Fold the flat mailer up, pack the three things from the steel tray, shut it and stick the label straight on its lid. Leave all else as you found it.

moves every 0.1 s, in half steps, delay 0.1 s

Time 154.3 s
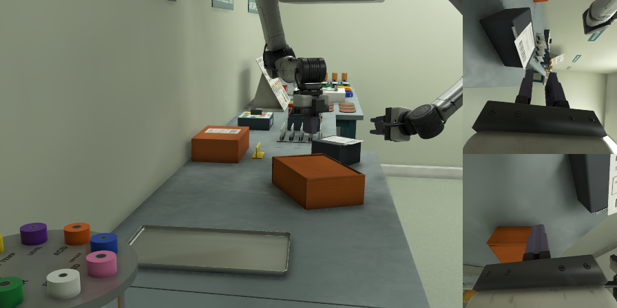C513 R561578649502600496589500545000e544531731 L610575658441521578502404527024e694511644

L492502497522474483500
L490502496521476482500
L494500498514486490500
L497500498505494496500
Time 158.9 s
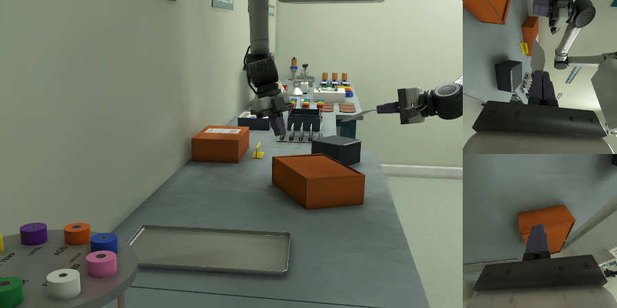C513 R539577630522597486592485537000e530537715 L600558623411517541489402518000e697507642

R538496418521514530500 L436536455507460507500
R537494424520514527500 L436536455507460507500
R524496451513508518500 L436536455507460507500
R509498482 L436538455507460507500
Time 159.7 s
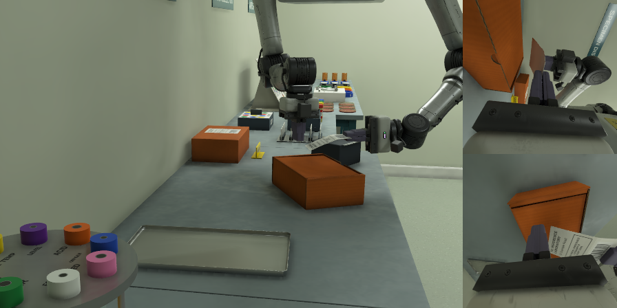C513 R547576613500600500596500527000e538536694 L574573604401505487494400503000e668529658

L463522476505476503500
R500500500 L488508490
hold
L503500499500500500500
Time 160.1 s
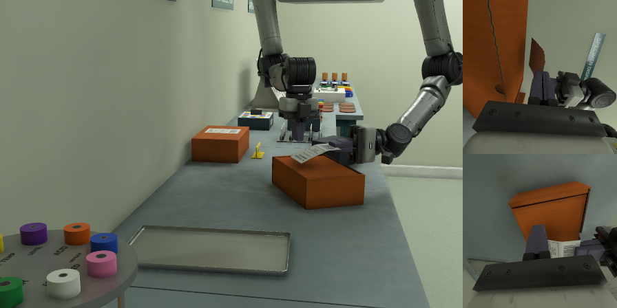C513 R547576613500600500596500527000e538536694 L568577599404504474497400499000e661532661

L499502502
L498518499500498500500
R500502496 L500534496
R500510467e484498466 L499532497500498500500
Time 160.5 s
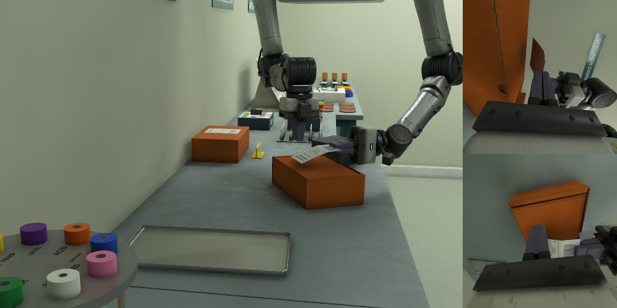C513 R547576613500600500596500527000e538536694 L568580599404504473496400499000e658533661

R500518433e472494432 L498522499
R498522413e463488412
R501524417e467482415 L499502497
R501538443e465484435
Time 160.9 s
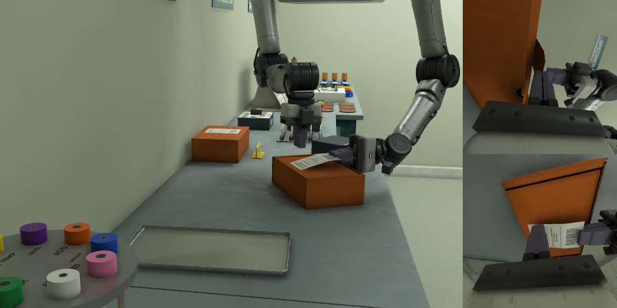C513 R547579599500600500596500526000e531533678 L568584598404503472497400499000e656534661

R503552469e475490461
R502550489
R501534498 L502500501500500500513
R502516501
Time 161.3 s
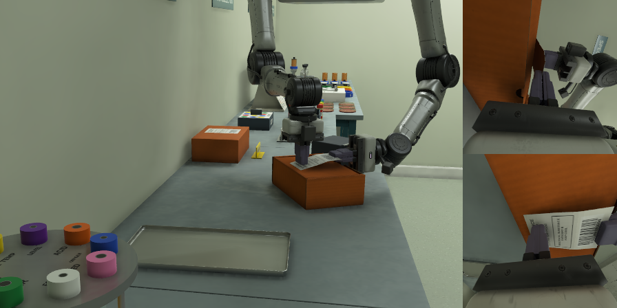C513 R547589593500600500596500526000e528532672 L568584599404504472497400499000e656534661

hold
hold
L504500500501500498500
L522502507505500489500
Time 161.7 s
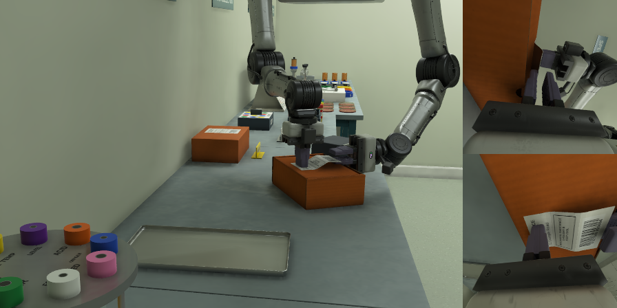C513 R548589593500600500596500526000e528532672 L568584599404503472497400499013e656534661

L545502512507500478500
L559502516507500474500
L559500516507500474527
R499498502 L545490515505500477500
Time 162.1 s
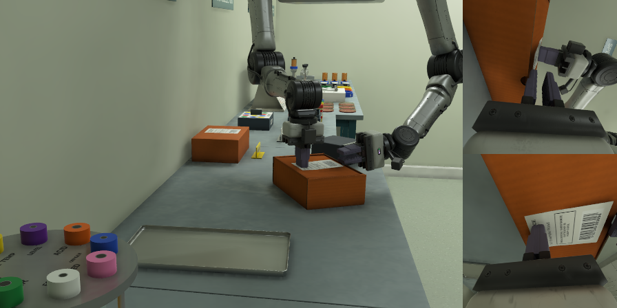C513 R548589593500600500596500527000e528532672 L577584601406519472482402495013e670528661

R505488503 L540480511505500482500
R537488512e506500506 L536476511505500484500
R566496519e510500504 L536476511505500484500
R556512517e499498497 L537476512505500484500
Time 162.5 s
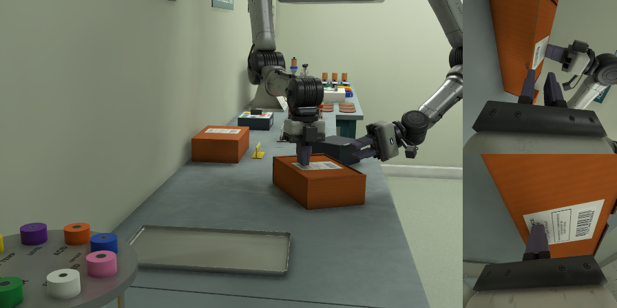C513 R552587594500600500596500527000e530532672 L585580604409533473469405491028e684520656

R522522507e487496491 L534478510504500486500
R497518501e485498493 L518486505
R496508500
R494498501
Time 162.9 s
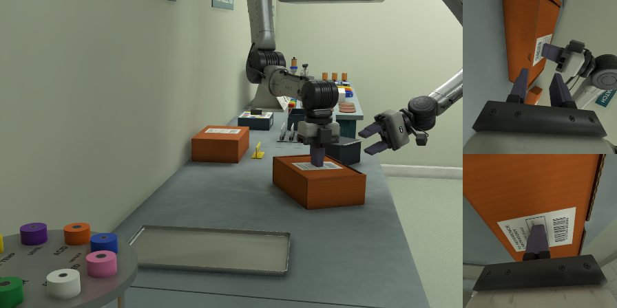C513 R558589596500600500596500527000e528532671 L591577605412540474461409489040e691514651

R501488503
R532486509
R563496517e517496496
R555512514e505494492
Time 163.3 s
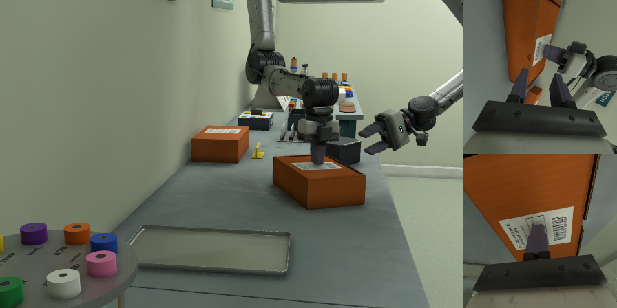C513 R562587597500600500596500526000e530532672 L590577605412540474462408489040e691514651

R518524505e491496487
R498518499e489498491
R497508501
R497498501
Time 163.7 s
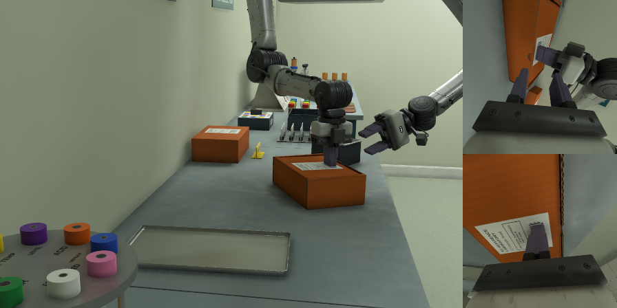C513 R567589598500600500596500527000e529531670 L590577605412540474461408489040e691514651

R491486499
R462484490
R429490481
R411496476
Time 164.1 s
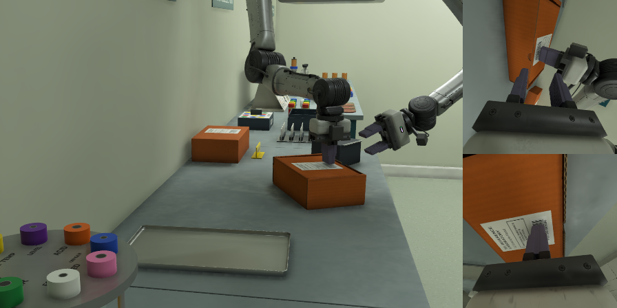C513 R562587597500600500596500527000e524531670 L591577605412540474461408489040e691514651

R417500478
R448512485
R481522493
R500518500
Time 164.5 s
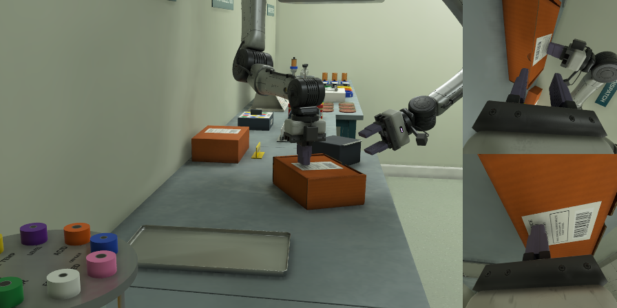C513 R548588593500600500596500527000e518531668 L590577605412540474462408489040e691514651

R502510501
R502498501
R503482502500500500540
R509448508
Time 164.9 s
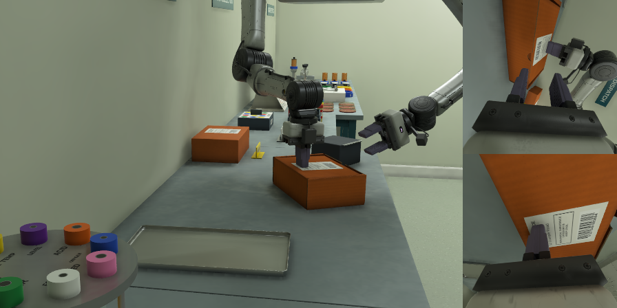C513 R548588593500600500596500527000e518531669 L591577605412540474461408489040e691514651

R514420516
R517408518
R516412515
R511442509
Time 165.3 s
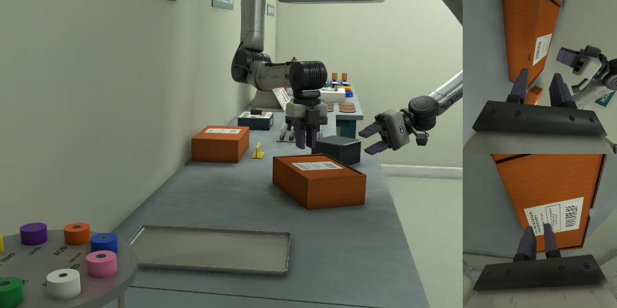C513 R551572596500600500596500527026e517532671 L591577605412540474461408489040e691514651

hold
R502498501
hold
hold
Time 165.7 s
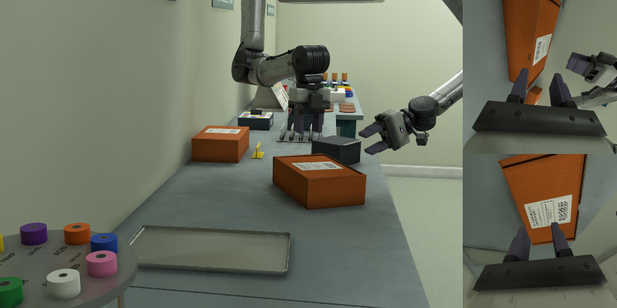C513 R552567597500600500596500527040e517532671 L591577605412540474461408489040e691514651

hold
hold
hold
hold
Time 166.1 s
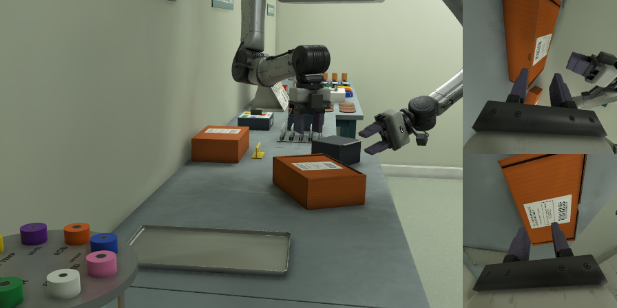C513 R552567597500600500596500527040e517532671 L591577605412540474461408489040e691514651

hold
hold
hold
hold
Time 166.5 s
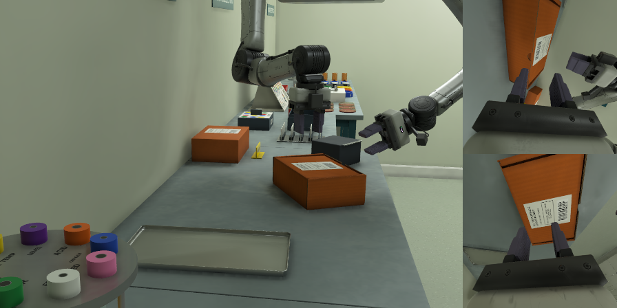C513 R552567597500600500596500527040e518532671 L591577605412540474461408489040e691514651

done
